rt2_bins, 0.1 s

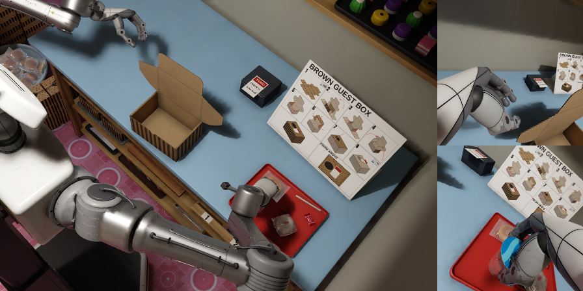R 544 -403 873, 3 0 -100, 100 -1 3, 51, tips 13 15 134, 25 80 135, 6 84 135, -11 79 132. L 622 241 1063, 0 -71 -71, -100 0 1, 27, tips 15 -29 134, 25 -72 135, 6 -73 135, -11 -73 131. Base. Camera -54 -621 2213, 42 29 -86, 67 -74 8

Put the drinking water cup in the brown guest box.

0 128 128 130 128 128 128 165 128 128 128 128 128 128 128 128 128 128 127 128 128 128 128 128 128 128 188 128 128 128 128 128 128 128 128 128 128 128 128 128 128 128
